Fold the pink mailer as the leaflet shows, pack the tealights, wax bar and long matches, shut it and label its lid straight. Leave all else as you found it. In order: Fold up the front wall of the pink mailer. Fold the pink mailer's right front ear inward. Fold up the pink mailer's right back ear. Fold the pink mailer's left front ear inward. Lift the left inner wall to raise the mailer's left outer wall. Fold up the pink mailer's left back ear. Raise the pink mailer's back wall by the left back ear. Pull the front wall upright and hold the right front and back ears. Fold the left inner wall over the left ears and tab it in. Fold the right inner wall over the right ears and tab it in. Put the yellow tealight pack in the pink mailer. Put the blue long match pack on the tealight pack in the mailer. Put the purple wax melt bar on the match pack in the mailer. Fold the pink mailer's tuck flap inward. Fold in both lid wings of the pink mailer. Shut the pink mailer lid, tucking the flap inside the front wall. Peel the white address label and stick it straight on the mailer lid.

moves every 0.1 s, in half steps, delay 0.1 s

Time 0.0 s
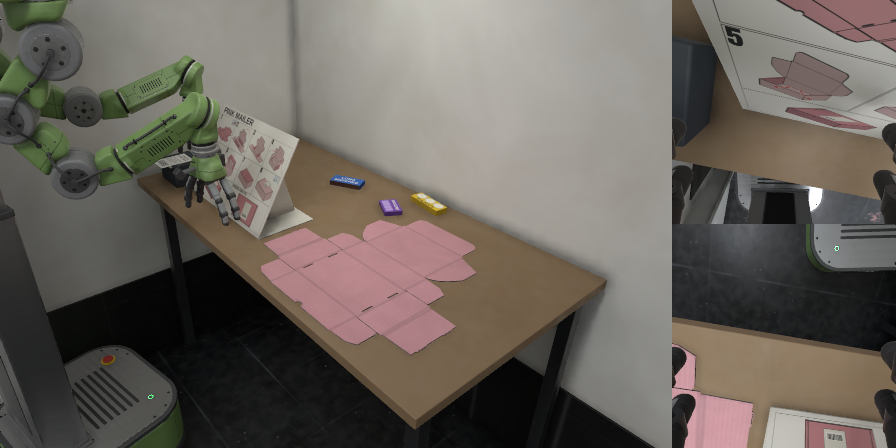C529 R422654548500600500423500564126t518426647i518574647m482574647r482426647e355618523 L394652642500600500577500436126t518574647i518426647m482426647r482574647e326605609

R498498500 L498498500
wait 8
R496498504500498500500 L496498500t500499500i500501500m500501500r500499500
R492498524500486498500t500506500i500494500m500494500r500506500 L492496504500500496500t500494500i500506500m500506500r500494500
R487496548500474498500t500512500i500489500m500489500r500511500e504494498 L488492510500502494500t500488500i500512500m500512500r500488500e492506500
R483494560500470498500t500511500i500489500m500489500r500511500e508490500 L486490514500502494500t500489500i500512500m500512500r500488500e486506502
R483494560500468498500t500509499i500490499m500490499r500511499 L486490514500502494500t500491500i500511500m500511500r500489500e486504502
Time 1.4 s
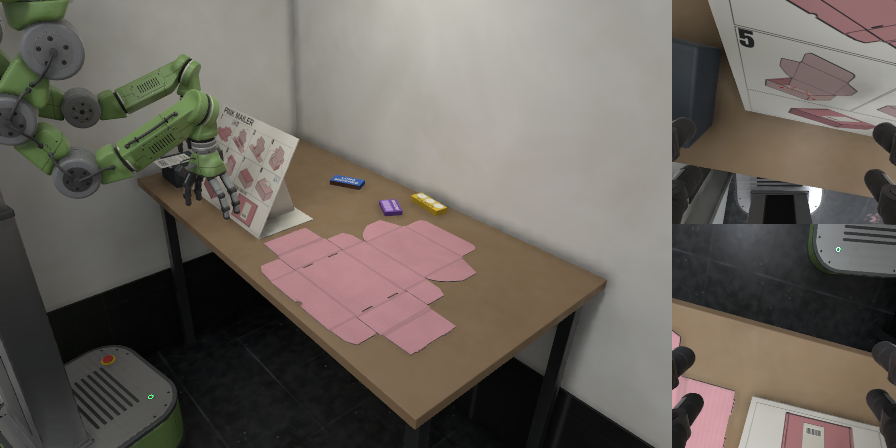C529 R421653555501600500415501553115t518435647i518565647m482565647r482435647e355618523 L392651643503600500576498435114t518565647i518435647m482435647r482565647e324606609

R483494560502468498500t500506500i500489500m500489500r500511500 L486492514500502494500t500494500i500511500m500511500r500489500
R483494560502470498500t500505500i500489500m500489500r500511500 L486490514500502494500t500495500i500511500m500511500r500489500
R481494558502468498500t500506500i500488500m500488500r500512500 L486490512500502494500t500495500i500511500m500511500r500489500
R481494558502468498500t500507500i500489498m500489498r500511498 L486490512500502494500t500493500i500511500m500511500r500489500
R479494556502468498500t500508500i500489494m500489494r500511494 L486490514500502492500t500492500i500511500m500511500r500489500
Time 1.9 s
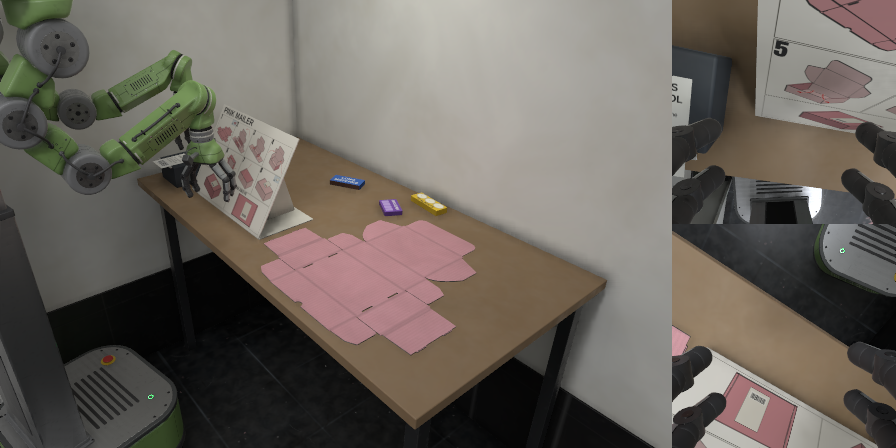C529 R417652572503600500403502526088t518445647i518549647m482549647r482451647e359617525 L389649647509600500575493434088t518555647i518451647m482451647r482549647e320607610

R475494554500468498500t500508500i500488488m500488488r500512488 L486490514500502492500t500491500i500512500m500512500r500488500
R471492552500470498500t500508498i500487486m500487486r500513486 L486492512500502494500t500491500i500511500m500511500r500489500
R471492552502470498500t500509495i500493492m500493492r500506492 L486490512502504494500t500491500i500505500m500505500r500495500
R469494552502468498500t500509491i500496495m500496495r500503495 L486492512502504494500t500492500i500504500m500504500r500496500
R465494548502468498500t500510488i500498498m500498498r500502498 L488490514500502494500t500490500
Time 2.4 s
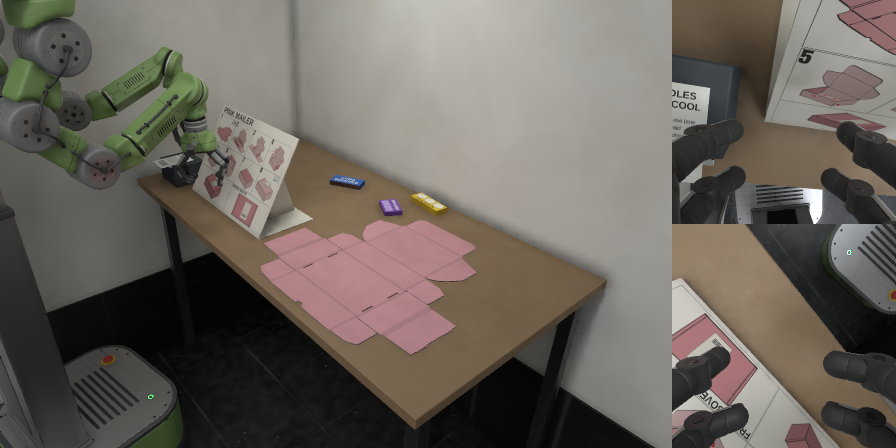C529 R410651587504600501400505496057t518459643i518532633m482532633r482468633e362616529 L386647651515599500572489432061t518541647i518465647m482465647r482535647e316609610

R463492548502470498500t500511492i500499499m500499499r500502499 L488490514500502494500t500495499i500511498m500511498r500489498
R459494546502470498500t500510500i500491496m500491496r500510496 L486490512500502494500t500499500i500501500m500501500r500499500
R457494544500468498500t500498500i500500499m500500499r500501499 L486490512500502494500t500497499i500503499m500503499r500497499
R457492544500468498500t500499496i500501500m500501500r500499500 L488490512500502494500t500498500i500496500m500496500r500504500
R457494544502470498500t500499494 L486492512500502494500i500497500m500497500r500503500
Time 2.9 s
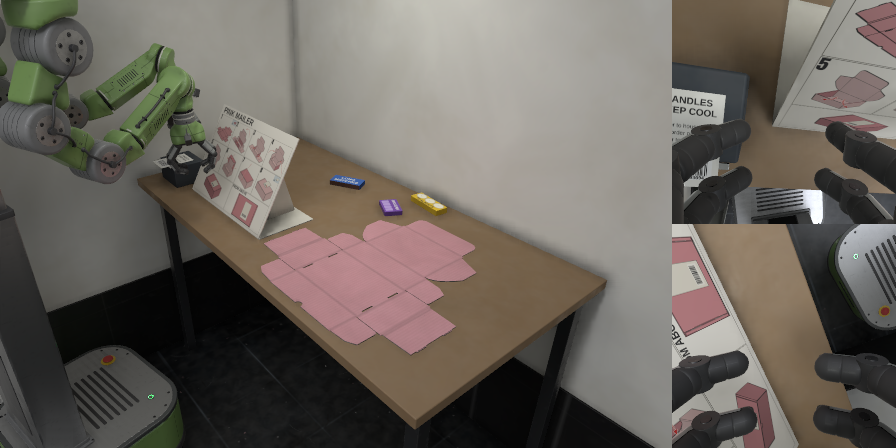C529 R400649600506600502406507466042t518469636i518527629m482527629r482474629e363615533 L383644655521598500570485431048t518534646i518470646m482470646r482530646e313610611

R457494544502468500500t500503498i500494498m500494498r500506498 L486492512500502494500
R457494544500468500500t500498501i500501500m500501500r500499500 L488490512500502492500
R457492544502470498500t500500499i500498499m500498499r500502499 L488490514500502492500
R457492544502470498500i500504501m500504501r500496501 L488490512500502494500
R460494540502470498500r500497501 L488492512500502496500
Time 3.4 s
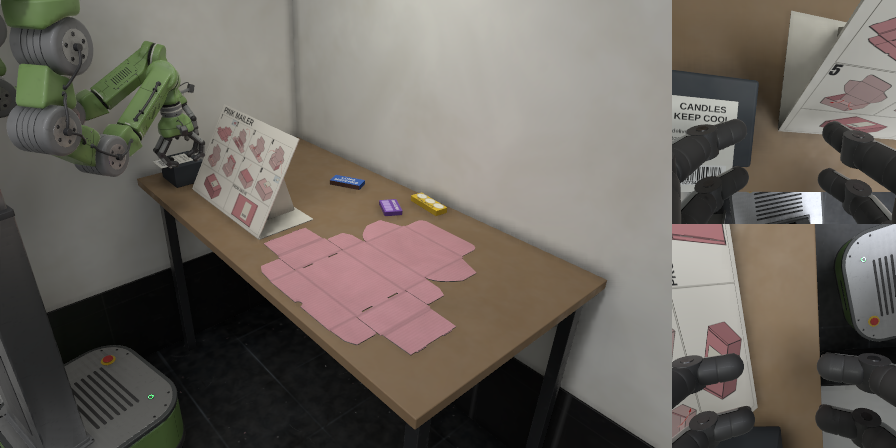C529 R388648612507600505420508440043t518469631i518527630m482527630r482473630e363614540 L380642659527596499568480429050t518533646i518467646m482467646r482533646e310611611

R474496524502482500500 L492494506
R490498506500494500500 L496496500500500498500
hold
hold
R500498498
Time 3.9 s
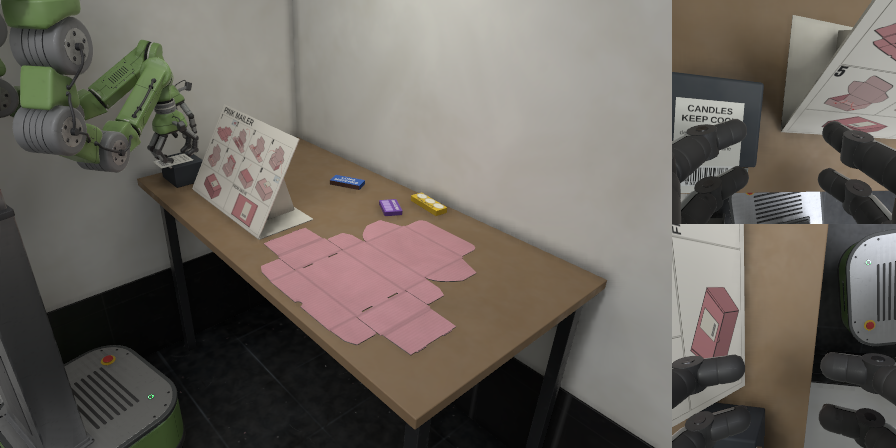C529 R384647617507600506428509432044t518470630i518530630m482530630r482470631e363613543 L379641660529596499567479429050t518533646i518467646m482467646r482533646e308611612

hold
hold
R500498498
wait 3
L498498498 B500499500
B499494500
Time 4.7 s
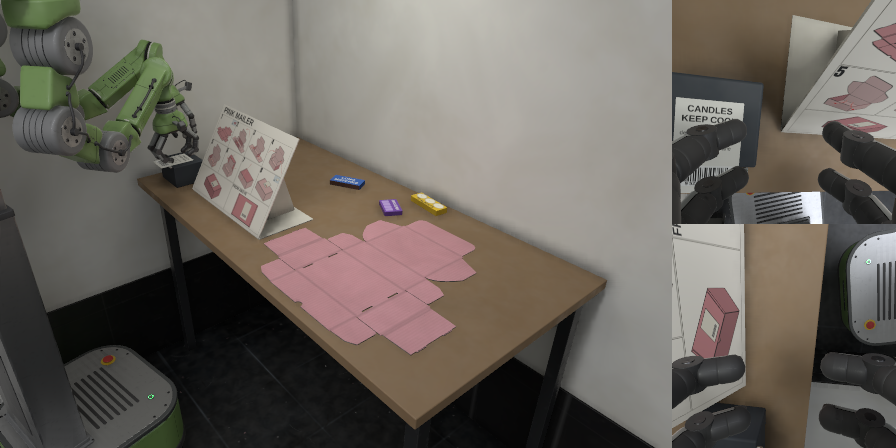C529 R384647617507600506427509432044t518470630i518530630m482530630r482470631e363613543 L379641660529596499567479429050t518533646i518467646m482467646r482533646e308611612

B498488499
B497482498
B496476498
B495470498
B494465498
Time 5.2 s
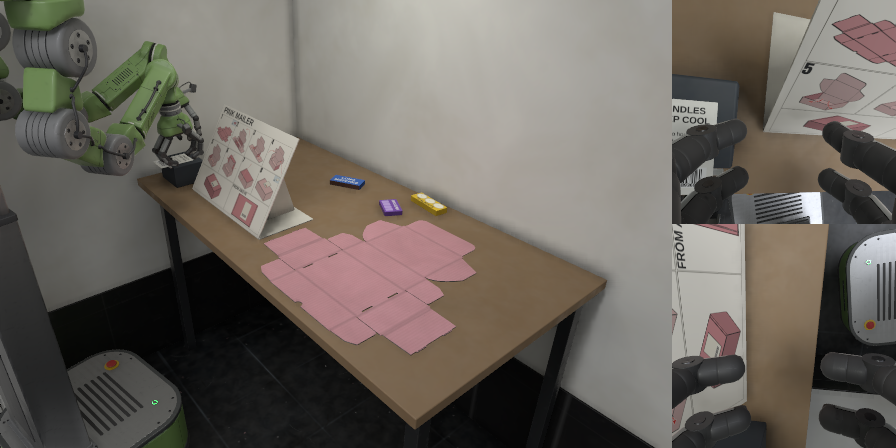C529 R390647610507600505427509432044t518470630i518530630m482530630r482470631e368613537 L385641653529596499567479429050t518533646i518467646m482467646r482533646e314611606

B493459497
B493455497
B492451496
B491446496
B491442496
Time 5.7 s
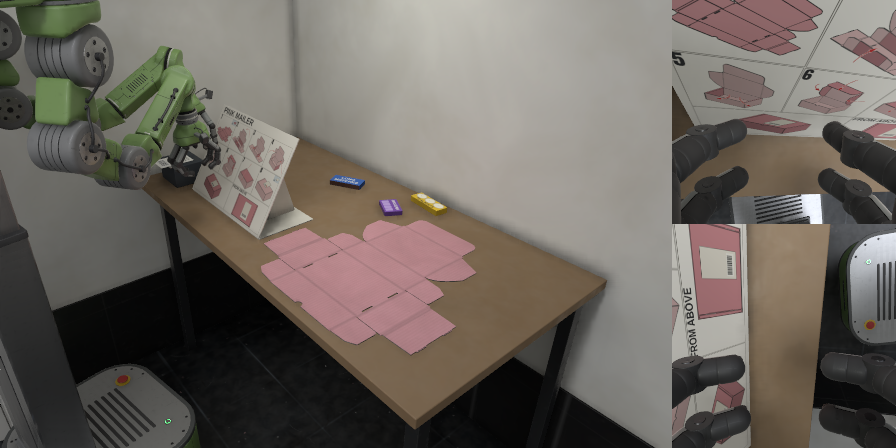C529 R407647590507600505426509433044t518470630i518530630m482530630r482470631e383613519 L403641633529596498566479428050t518533646i518467646m482467646r482533646e329611588

B491440496
B490437495
B489435495
B489434495
B489433495
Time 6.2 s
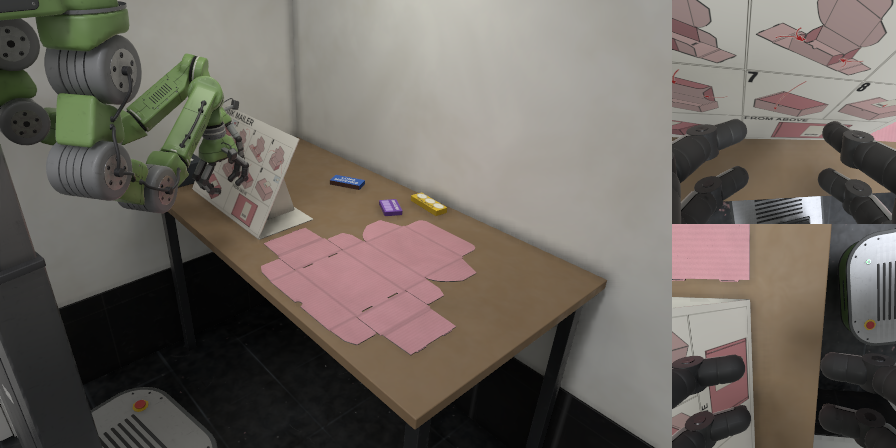C529 R431647562507600505425509434044t518470630i518530630m482530630r482470631e405613492 L427641605529596498564479427050t518533646i518467646m482467646r482533646e353611562

B489433495
B489433496
B489434495
B489435495
B489437495
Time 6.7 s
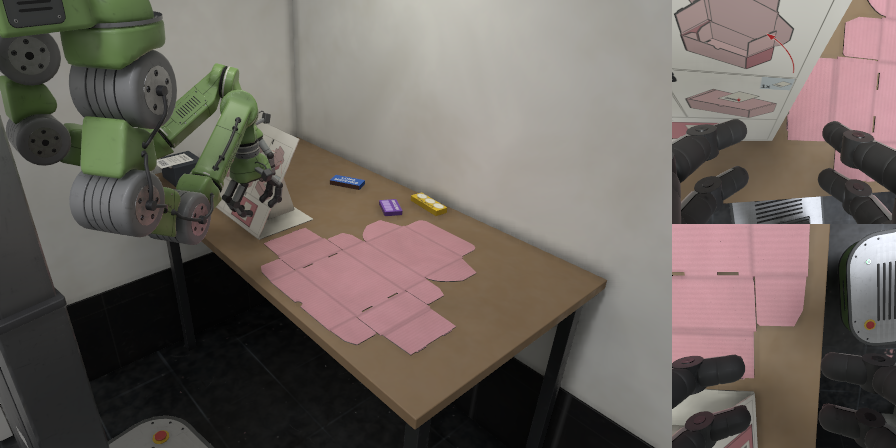C529 R456647531507600505424509436044t518470630i518530630m482530630r482470631e428613462 L453641574529596498563479425050t518533646i518467646m482467646r482533646e377611533

B490439496
B491443496
B491446496
B492450496
B493455497
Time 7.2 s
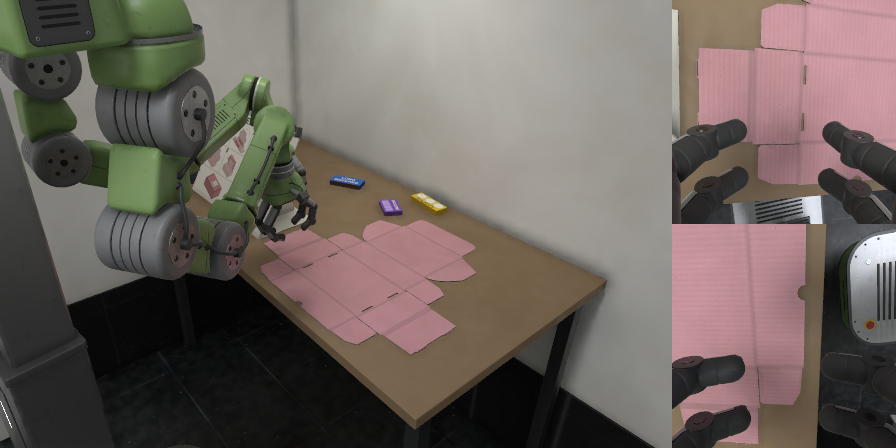C529 R477647504507600505423509437044t518470630i518530630m482530630r482470631e449613435 L474641547529596497562479424050t518533646i518467646m482467646r482533646e399611507

B494460497
B494465498
B495470498
B496475498
B497481498
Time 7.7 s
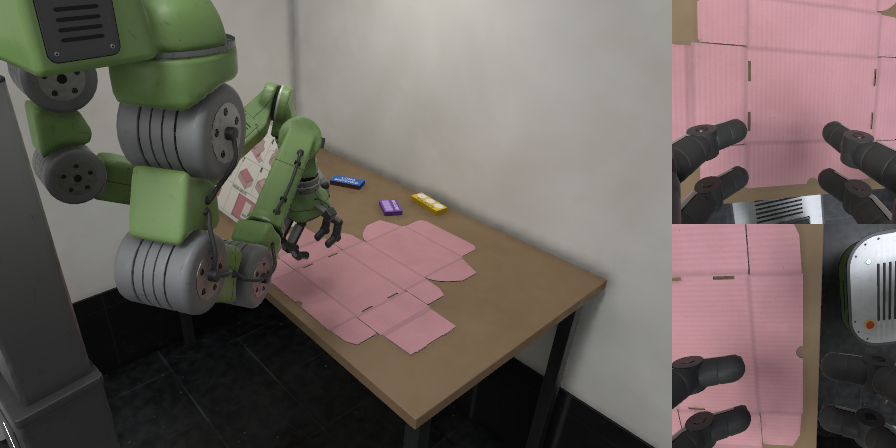C529 R489647487507600505422509438044t518470630i518530630m482530630r482470631e462613417 L488641530529596497561479424050t518533646i518467646m482467646r482533646e412611490

B498488499
B499494500
hold
hold
hold
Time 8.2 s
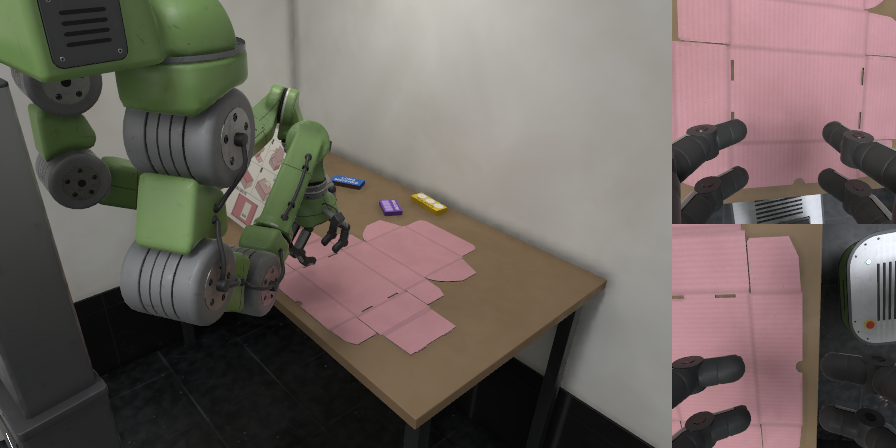C529 R492647483507600505422509438044t518470630i518530630m482530630r482470631e465613412 L490641527529596497561479424050t518533646i518467646m482467646r482533646e416611485

hold
hold
hold
R500504498 L500504498
R498518498e500518502 L498518500e500518502
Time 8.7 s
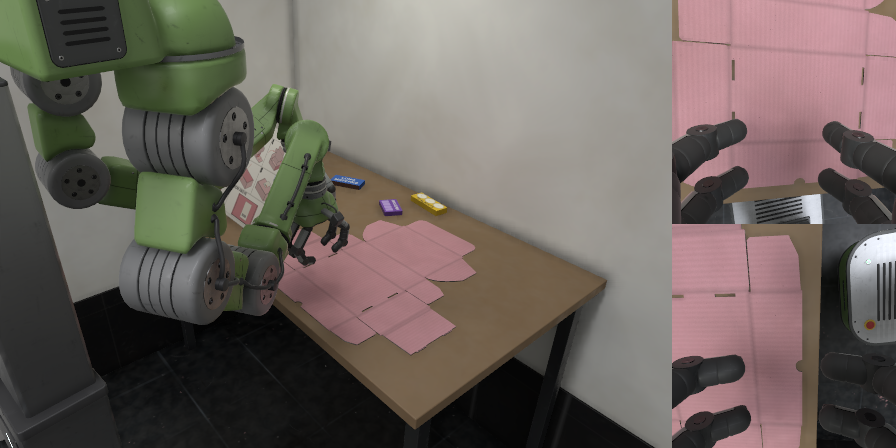C529 R492647483507600505422509438044t518470630i518530630m482530630r482470631e465613412 L490641527529596497561479424050t518533646i518467646m482467646r482533646e416611485

R498534500e500536502 L498534500e500534500
R498548500e500546500 L498546498e500544500
R500548498e500546500 L500548498e500546500
R500546496e500546500 L500546498e500546500
R500536498e500542502 L498536498e502542502
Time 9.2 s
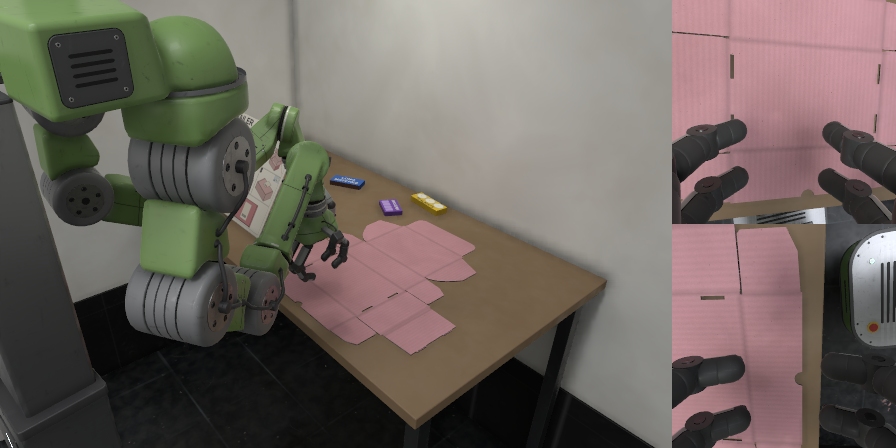C529 R492659483507600505422509438044t518470630i518530630m482530630r482470631e465622412 L490652527529596497561479424050t518533646i518467646m482467646r482533646e416620484

R498524498e502530504 L498522498e504532504
hold
hold
hold
hold
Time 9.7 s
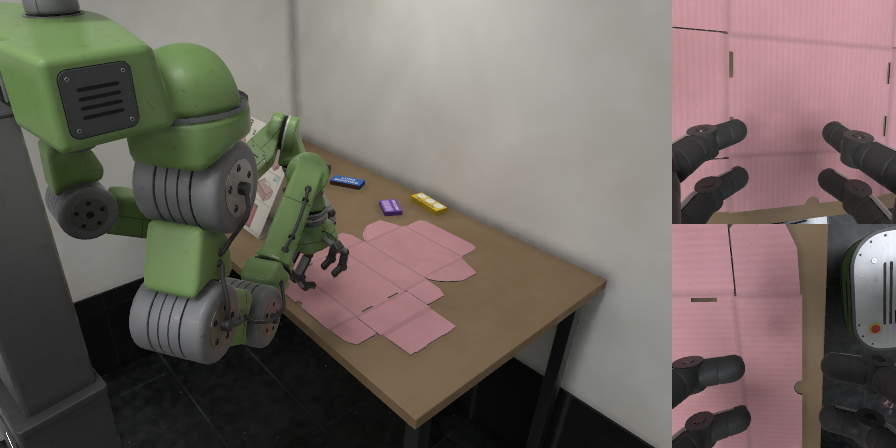C529 R492663483507600505422509438044t518470630i518530630m482530630r482470631e465628412 L490656527529596497561479424050t518533646i518467646m482467646r482533646e416626485

hold
E505500
E526501
E557502
L498500498 E590504
E612505
E617505
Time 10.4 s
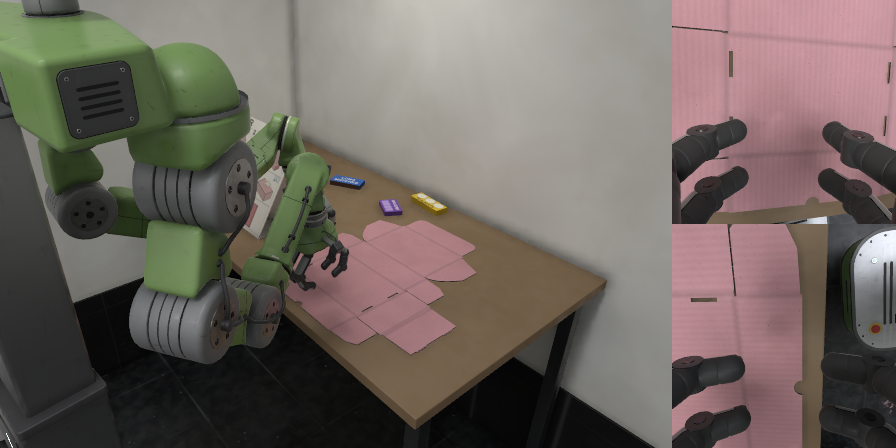C529 R492663483507600505422509438044t518470630i518530630m482530630r482470631e465628412 L490657527529596497561479424050t518533646i518467646m482467646r482533646e416626485

E604504
E574503
hold
hold
hold
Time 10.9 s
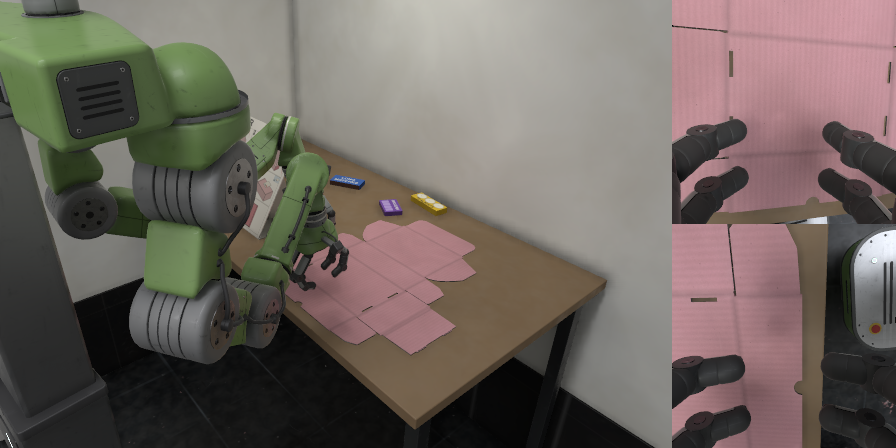C529 R492663483507600505422509438044t518470630i518530630m482530630r482470631e465628412 L490657527529596497561479424050t518533646i518467646m482467646r482533646e416626485

hold
hold
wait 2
L522528511502500511500
L544558525503502522500
L553568530504502528500
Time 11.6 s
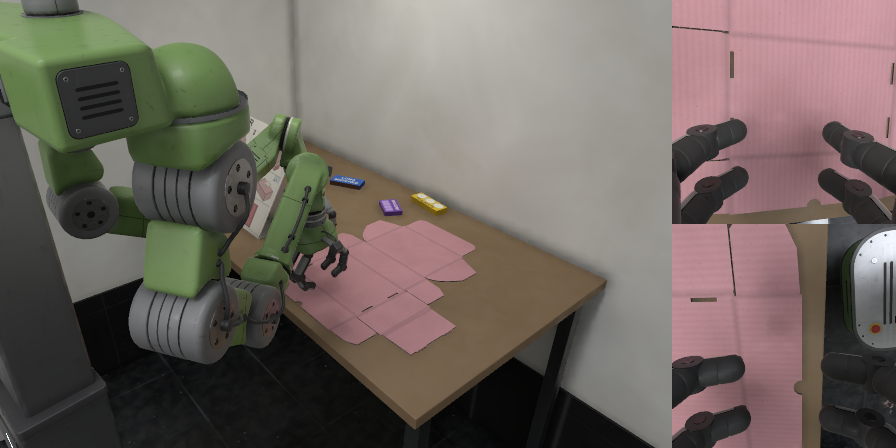C529 R492663483507600505422509438044t518470630i518530630m482530630r482470631e465628412 L492659528526597497562481424050t518533646i518467646m482467646r482533646e419626486

L550568530504502528500
L545568527505502524500
L537564521506502519500
L520556510504500511500
L506548502
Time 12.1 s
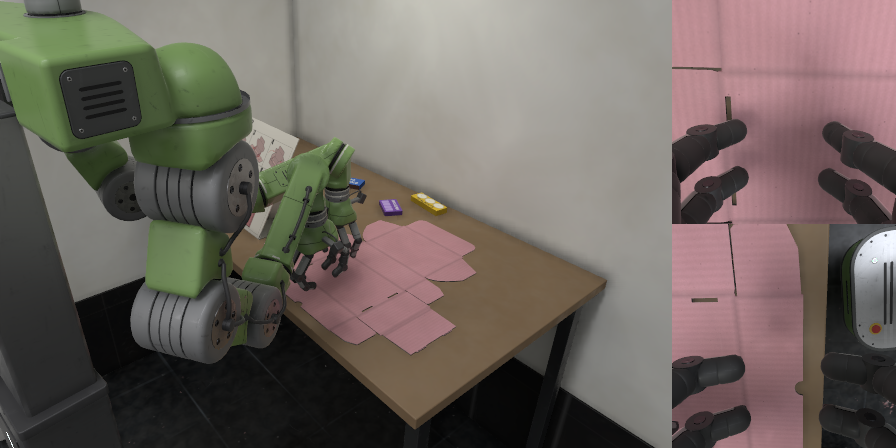C529 R492663483507600505422509438044t518470630i518530630m482530630r482470631e465628412 L504678536501600499562499422050t518533646i518467646m482467646r482533646e438617495

L498536499
L498524499
L496528499500500500500r500500501
R502502501 L497536498i500500501
R504510495501500498500 L496538482m500501501
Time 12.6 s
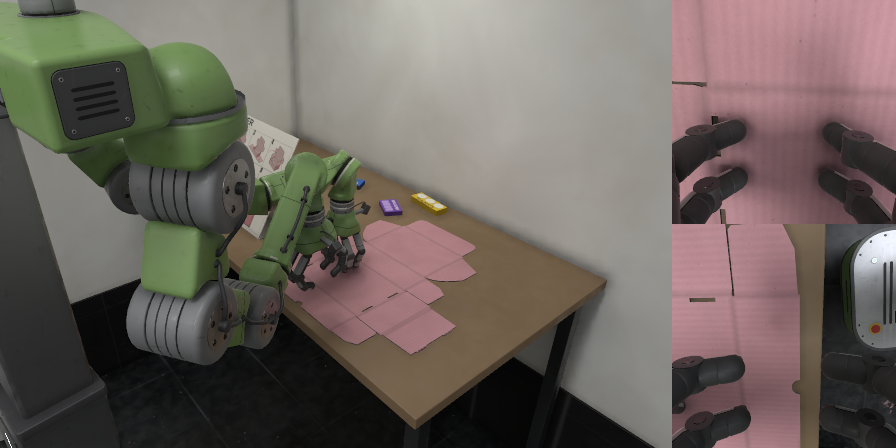C529 R491663483507600505422509438044t518470630i518530630m482530630r482470631e465628412 L505685536501600501563500422050t518533646i518467646m482467646r482533645e440617495

R504518488504500495500 L495538466m500501502r500501502
R505520484505500494500 L493538452i500503501
R503518480506500492500 L491538443t500502501m500506502r500506503
R501516478506500492500 L489538442i500507500m500508501r500508503
R500516477505500494500 L489538442t500503501i500508500m500510501r500510503
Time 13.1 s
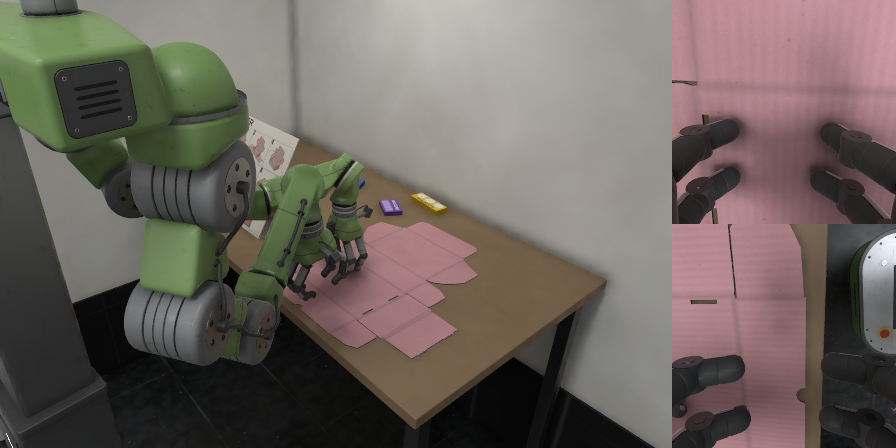C529 R492667480512599509423515438044t518470630i518530630m482530630r482470631e463633406 L507684531500600503563502422053t518531646i518462647m482461646r482527645e439619491

R500516480505500494500 L489538444t500504501i500508500m500511501r500512503
R502518481505500494500 L489538444m500512501r500513503
R503518482505500494500 L489538444t500504501m500513500r500514503
R503518480506498495500 L490534447t500504501i500503499m500514500r500515503
R503518480506500495500 L489512462m500514500r500515503
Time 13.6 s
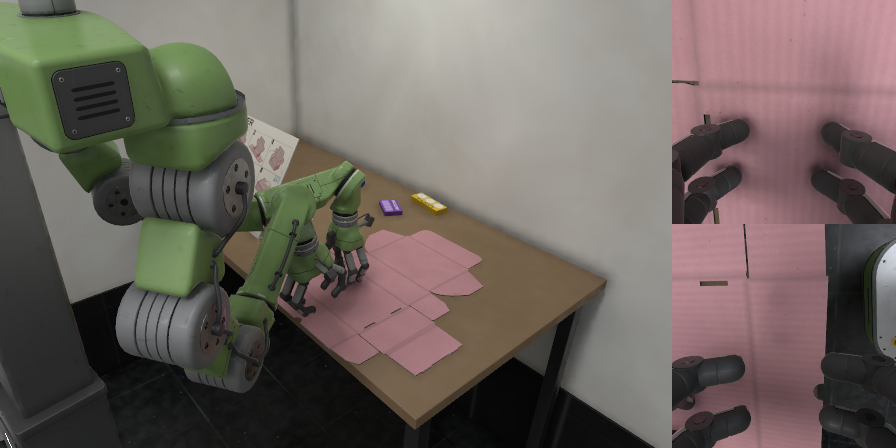C529 R492671474518597514424523439044t518470630i518530630m482530630r482470631e460637397 L507684519500600502562502422047t518532647i518469647m482462647r482528646e437623485

R501518478505500494500 L493490482i500500499m500514500r500515503
R500516480506500492500 L510490517i500497500m500507499r500513502
R500516480506500492500 L523500540t500498500m500496500r500503500
R497516480505500494500 L516514529t500498499i500497500m500492500r500493498
R498516479505500494500 L504524511t500498499i500498500m500492500r500490498
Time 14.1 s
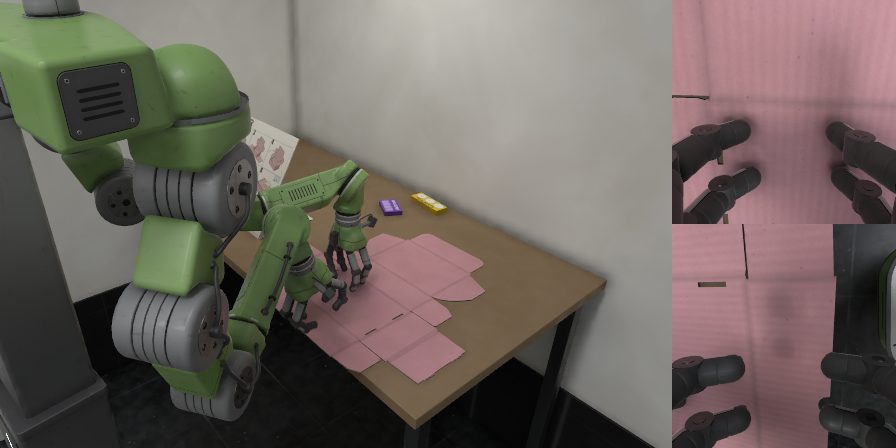C529 R493676469524595520426531441044t518470630i518530630m482530630r482470631e457639386 L509684519499600500563500422050t518535647i518469646m482475646r482543649e439621486

R498518479506500492500 L496532502m500495500r500489499
R499518482505500494500 L494536501m500496501r500488500
R500512493502500497500 L493538502m500496501r500487500
Li500500501m500496501r500487500
Lm500496502r500486500
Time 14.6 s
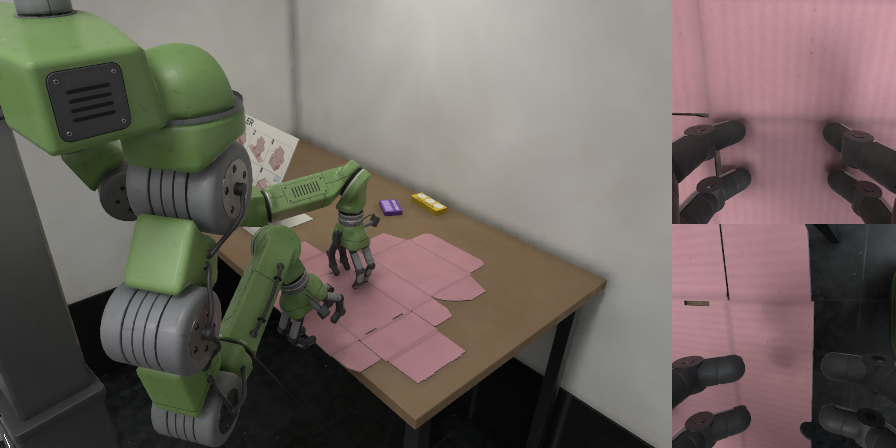C529 R493680463529593524428538442044t518470630i518530630m482530630r482470631e455640378 L511685520501600500563499422051t518533647i518466646m482469645r482540646e441620488

R504502505 Lt500499500m500499501r500493500
Lt500495499i500507500m500505500r500492500
Lt500491499i500512499m500511499r500487499
R504502505 Lt500490498i500514498m500513498r500484499
R506504509 Lt500494499m500511499
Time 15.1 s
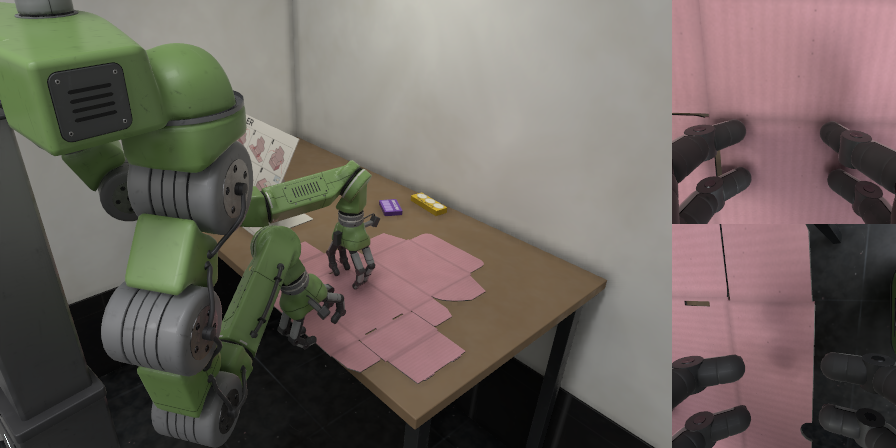C529 R493680464529593524428538442044t518470630i518530630m482530630r482470631e455640378 L510685520501600500563499422046t518529646i518467645m482470645r482540645e441620488

R506504509 Lt500499500i500506500m500503500r500486500
Lt500503501i500499502m500497502r500489501
Lt500504501i500495502m500495502r500491501
Lt500505501i500494502m500493502r500492501
Lt500506501i500492502m500492502r500494501
R502514504
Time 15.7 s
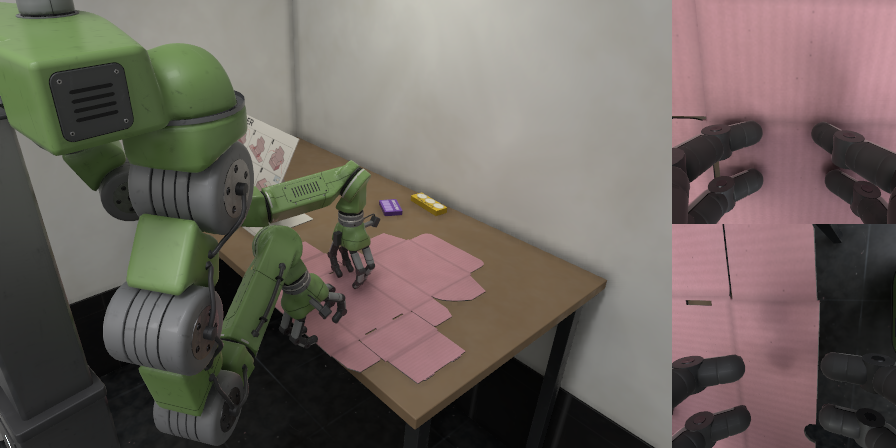C529 R493680464529593524428538442044t518470630i518530630m482530630r482470631e455640378 L511685520502600499563498422032t518526645i518478644m482478644r482538645e441620488

R505532504 Li500491502m500491502
R506542502 Lm500491503r500495502
R509542502 Lt500505502
R512534507 Lr500496502
R519522514
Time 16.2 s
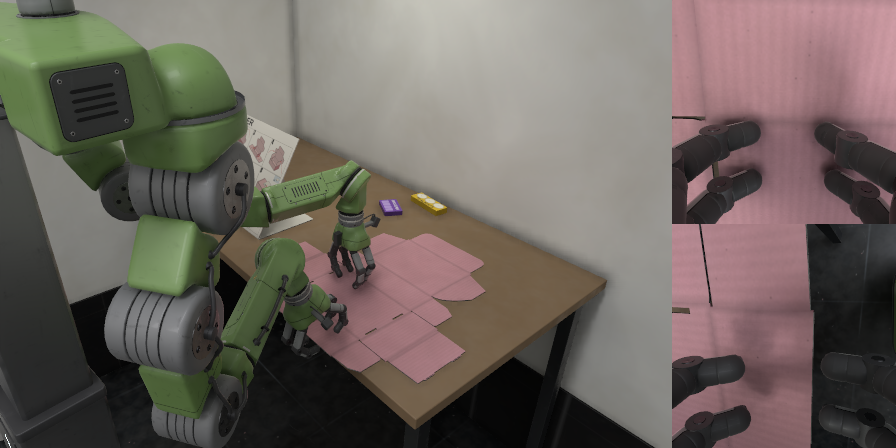C529 R494688464529593524428538442044t518470630i518530630m482530630r482470631e454641377 L511685520502600499563498422036t518528645i518476644m482477644r482537645e441620488

R520506517
R513494512 Li500493502
R509478512
R510462513
R516454515499500502500i500499500m500499500
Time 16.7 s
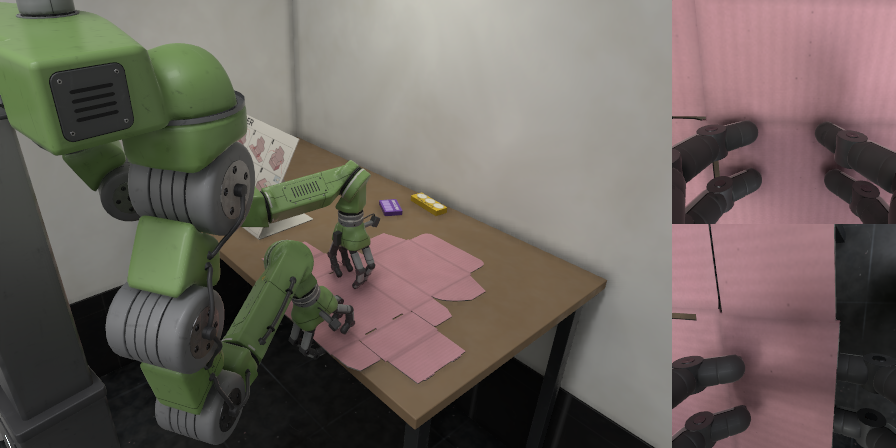C529 R498688467529593524428538442045t518470630i518531631m482531631r482470631e455642381 L511685520502600499563498422037t518528646i518475644m482477644r482537645e441620488

R522452521496500505500 Lm500491502
R530454527495500506500i500497499m500496499
R536458532494500508500i500496499
R542466537491500508500i500495499m500495499
R547476543490500510500i500495499m500494499
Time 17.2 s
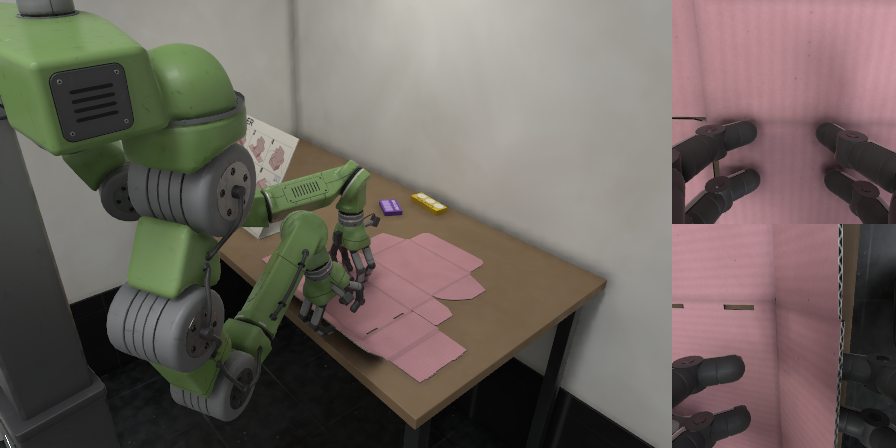C529 R504677471525594521426533441047t518470630i518533631m482533631r482470631e458640391 L511685520502600499563498422039t518528646i518474644m482476644r482537645e441620488

R551488546490500510500i500495499m500494499
R552502544492500511500i500495499
R549514542493502510500
R545522539492502507500m500496499
R536522532494500505500
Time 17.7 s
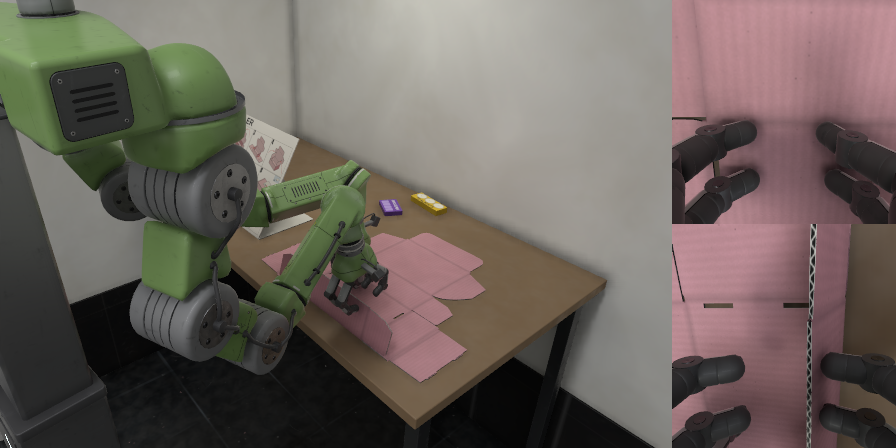C529 R516675481516598513424521439044t518470630i518529630m482530631r482470631e469637410 L511685520502600499563498422039t518529646i518474644m482475644r482538645e441620488

R524518521
R513512510i500498500
R503506502501500498500i500498500
R489502492500500500500
R470496477496500505500
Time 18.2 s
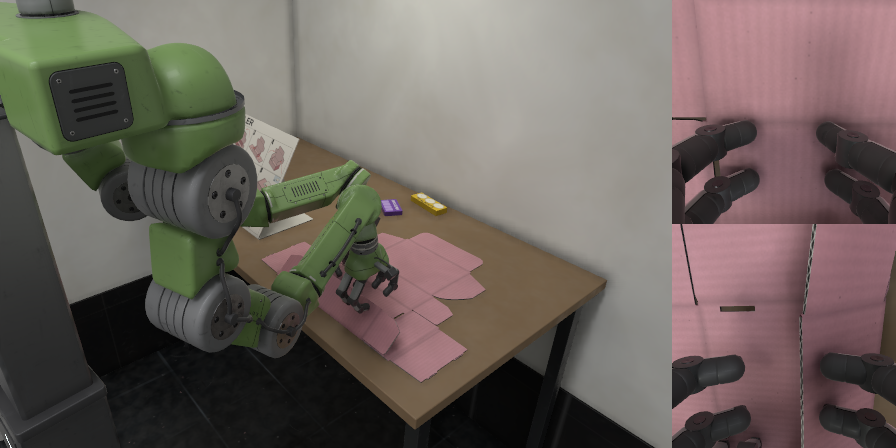C529 R521678485513598511423517438043t518470630i518529630m482530630r482470631e473635416 L511685521502600499563498422039t518529646i518474644m482475644r482538645e441620488

R457498467494500508500i500500501
R455506466493500510500i500502501m500500501
R459516469490500510500m500501501
R463522472491500508500i500502500m500501501
R476520482495500506500m500501501
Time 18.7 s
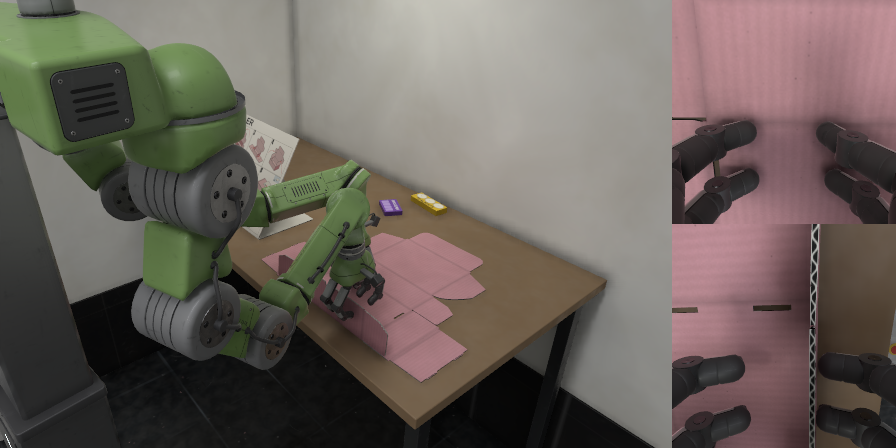C529 R510678477507600506422509438043t518470630i518529631m482527630r482470631e469636410 L511685521502600499563498422039t518529646i518474644m482475644r482538645e441620488

R489512494m500502501
Rm500502500
hold
hold
hold
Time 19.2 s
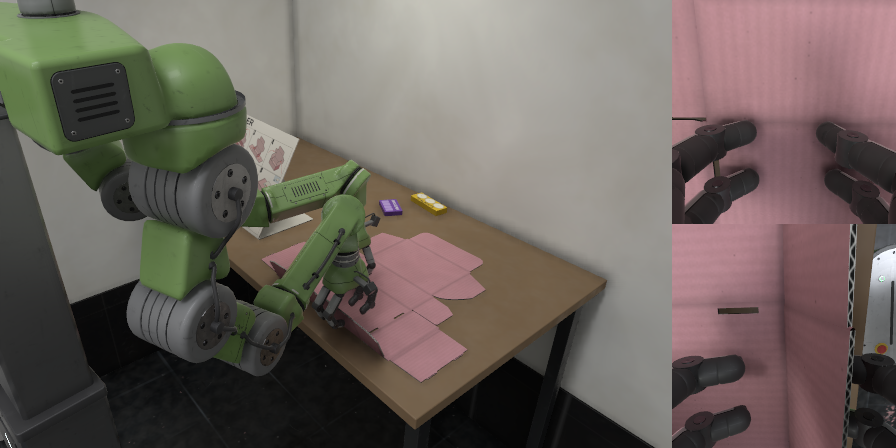C529 R507681474504600504422506437044t518470630i518530631m482529631r482470631e467636408 L511685521502600499563498422039t518529646i518474644m482475644r482538645e441620488

hold
R500500500
hold
R499502502
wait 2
R527508470496510502500
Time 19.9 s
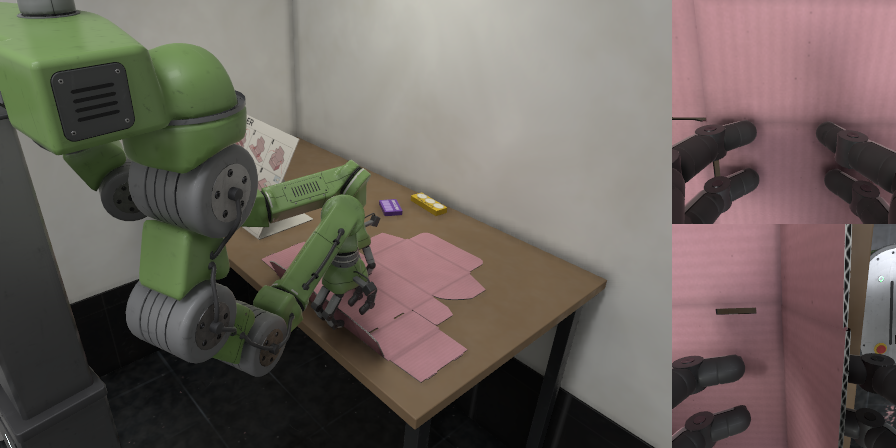C529 R507680474504600504422506437044t518470630i518530631m482530631r482470631e467636407 L511685521502600499563498422039t518529646i518474644m482475644r482538645e441620488

R556516439495520504500
R565520427495524504500
R561518433493520502500
R544510458496502502500
R526502489499482502500
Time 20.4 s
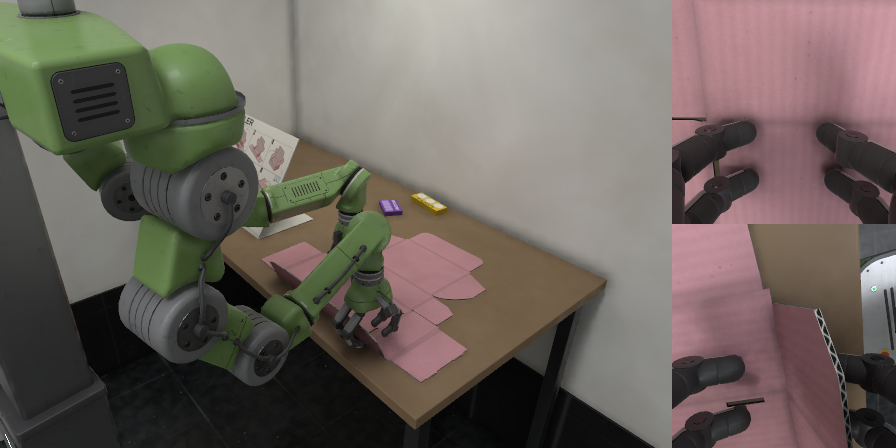C529 R519684459502600500414502450044t518470630i518530631m482530631r482470631e468637404 L511685521502600499563498422039t518529646i518474644m482475644r482537645e441620488

R514498505499470502500
R508496513502466501500
R505496516503464502500
R505496516503464502500
R505496516503464502500
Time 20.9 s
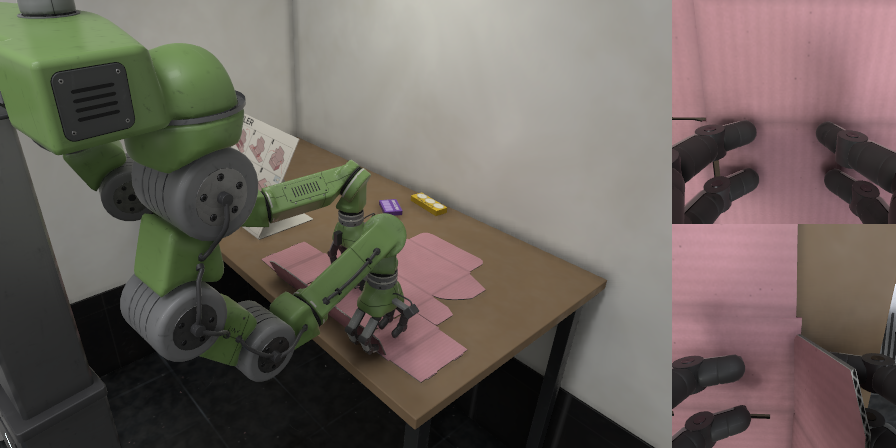C529 R523683459499600501429501429044t518470630i518530631m482530631r482470631e470635405 L511685521502600499563498422039t518529646i518474644m482475644r482537645e441620488

R504494518504464501500
R502496517503464500500
R501496516503464500500
R500496517504464501500
R498496519503464502500
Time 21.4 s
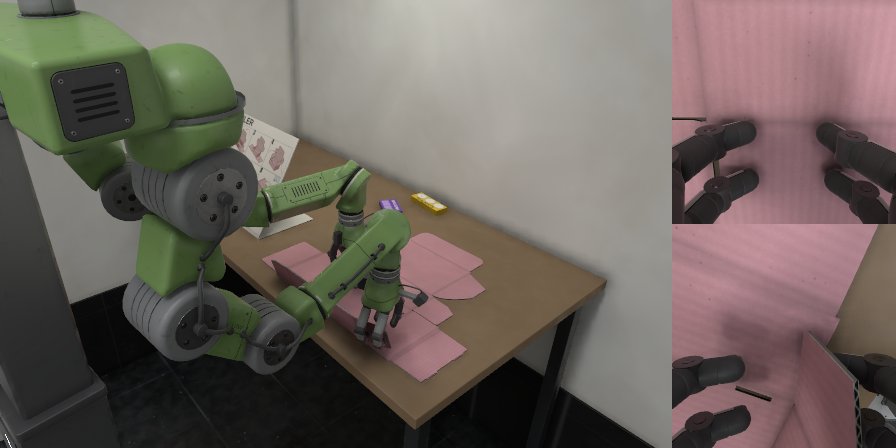C529 R524682462498600504458503409045t518470630i518531631m482530631r482470631e472634407 L511685521502600499563498422039t518529646i518474644m482475644r482537645e441620488

R498496519503464502500i500498500
R497496518504464501500
R497494518506464499500
R495496516506464499500i500498499
R494496515504464501500
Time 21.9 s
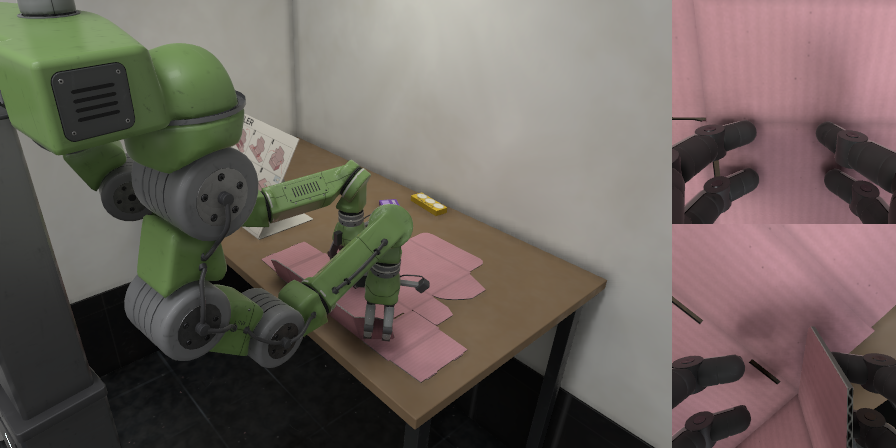C529 R523680467495600507491507401045t518470630i518531631m482530631r482470631e474632409 L511685521502600499563498422039t518529646i518474644m482475644r482537645e441620488

R492496517504464501500i500498499
R492496517506466499500
R492496514506466499500i500498500
R490496513506464499500
R489498514506464499500
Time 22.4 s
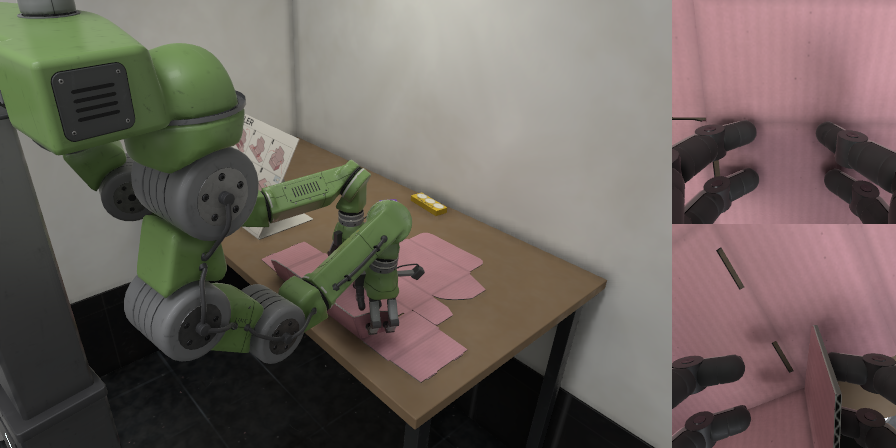C529 R521679470492599510525512404044t518470630i518530630m482530631r482470631e474631409 L511685521502600499563498422039t518529646i518474644m482475644r482537645e441620488

R489498514506464499500
R489498512506468499500
R494500508504480498500
R499500504
hold
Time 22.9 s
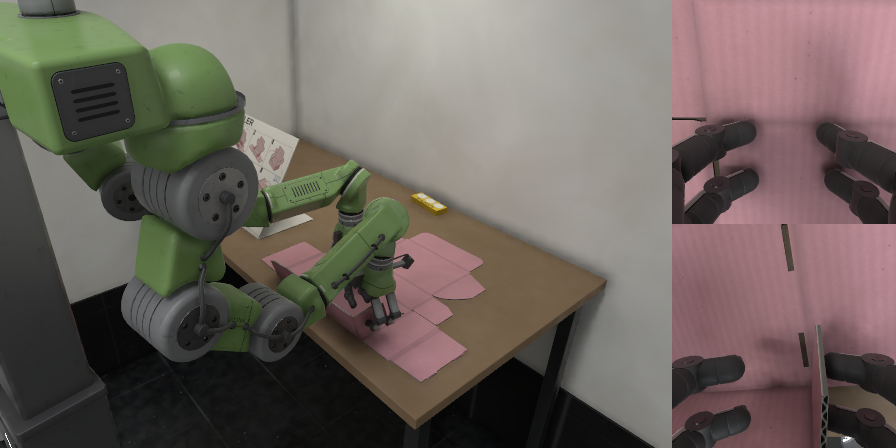C529 R518678472491599513552516416044t518470630i518530631m482530631r482470631e473630409 L511685521502600499563498422039t518529646i518474644m482475644r482537645e441620488

hold
R495500506502486501500
R488500513503472500500
R478502526503478500500
R471506535i500499499
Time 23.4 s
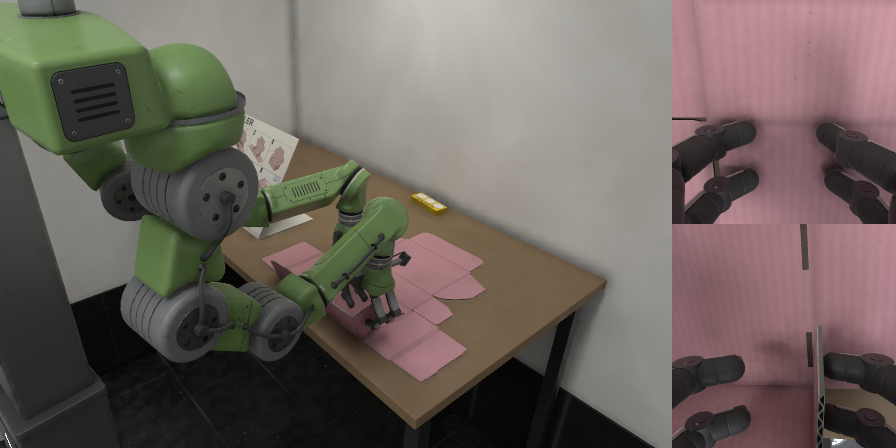C529 R517678473489599513560517422044t518470630i518530631m482530631r482470631e473630409 L511685521502600499563498422039t518529646i518474644m482475644r482537645e441620488

R467508540500500500500i500501500
R467508540
R472506534m500496499
R478504526
R479504522
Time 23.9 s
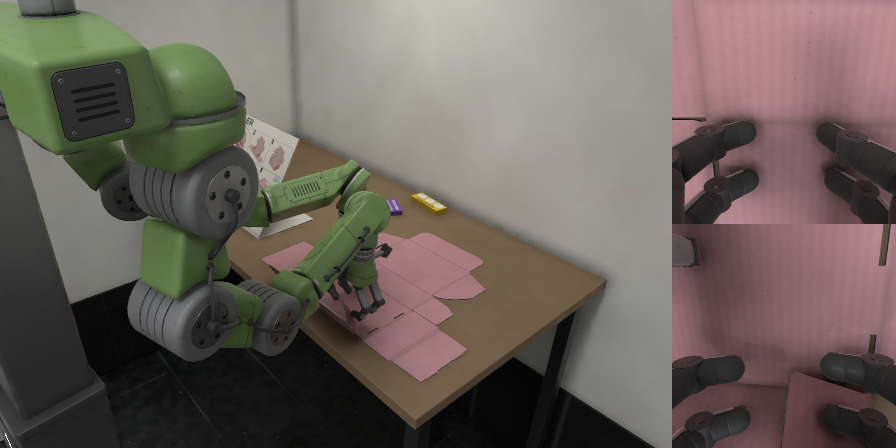C529 R509679482489599513563517424044t518470630i518530630m482531631r482470631e472630413 L511685521502600499563498422039t518529646i518474644m482475644r482537645e441620488

R481502518m500498500
R489502512
R499502504
R515500494
R528498483
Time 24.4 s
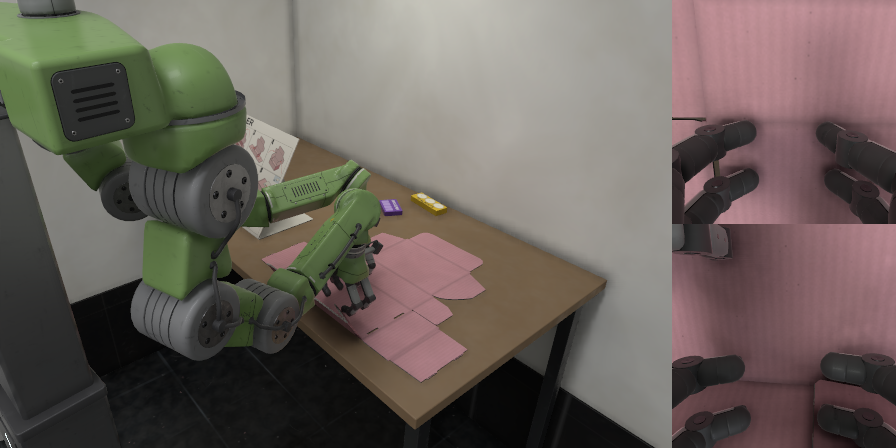C529 R505679486489598513563517424044t518470630i518530631m482528630r482470631e472631414 L511685521502600499563498422039t518529646i518474644m482475644r482537645e441620488

R531498479m500501501
R535498477
R555496467500500497500m500502501
R577492461499500494500
R590492473500502493500m500501500
